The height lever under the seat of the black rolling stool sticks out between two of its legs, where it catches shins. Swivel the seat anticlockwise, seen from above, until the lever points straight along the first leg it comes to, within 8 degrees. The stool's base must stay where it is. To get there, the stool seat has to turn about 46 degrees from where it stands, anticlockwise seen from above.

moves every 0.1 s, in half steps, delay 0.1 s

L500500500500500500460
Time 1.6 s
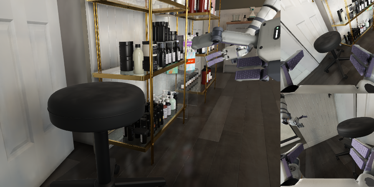C515 R578524461429515431436528572120e653458493 L533512349445521581579542544120e540440286

L489504512498500494460
L471512533494502487460
L451518555491504480460
L439522569487506475460
L432522578485506469460
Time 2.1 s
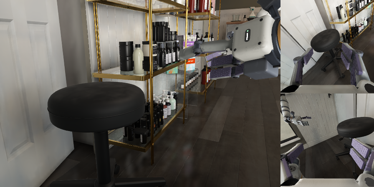C515 R578524461429515431436528572120e653458493 L527514357449529581584536540080e537437290

L429524583484506465460
L425522585484506465460
L424522585483508468460
L424520587483508468461
L426520587482506466500
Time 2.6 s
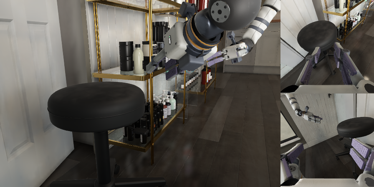C515 R578524461429515431436528572120e653458493 L508520378465551578594516531040e530427309

L424520585485504469500e486506577
L421522584488502479500
L420526582492502488500
L420528582
L427532578
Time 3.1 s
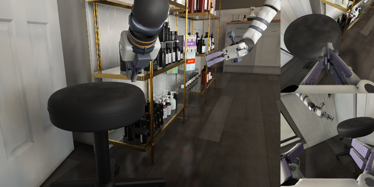C515 R578524461429515431436528572120e653458493 L489526400480564574597500526000e526430330

L439536568
L452536552
L464534538
L478526522
hold
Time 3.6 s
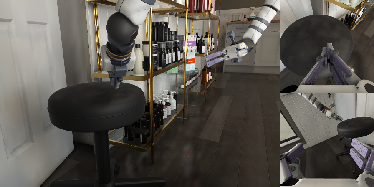C515 R578524461429515431436528572120e653458493 L477534414480565574597499526000e528446349

L496504501
hold
hold
L500504500
L500510500
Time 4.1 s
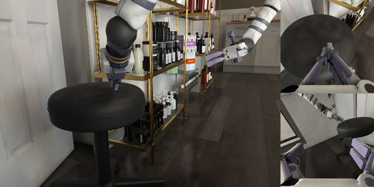C515 R578524461429515431436528571120e653458493 L476535415480565574596500527000e528449351

L500518500
L500518500
L502516499
L505512502
L513510506
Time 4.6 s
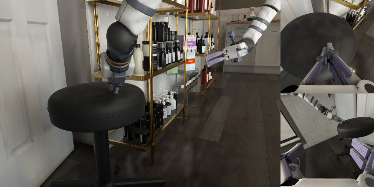C515 R578524461429515431436528571120e653458493 L476538415479564574596500527000e529452351

L520510514
L524508521
L526508527
L527508531
L524508534
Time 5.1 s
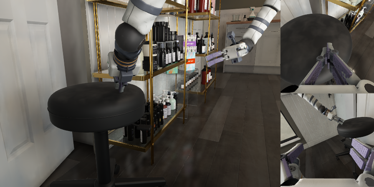C515 R578524461429515431436528571120e653458493 L481538419479564574596501527000e529450351

L523508537499500498500
L519508538
L517508538
L513508538
L510508537
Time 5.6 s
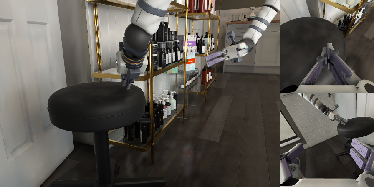C515 R578524461429515431436528572120e653458493 L486538428479564574596500527000e530450356

L508508529
L505508521
hold
hold
L502508499
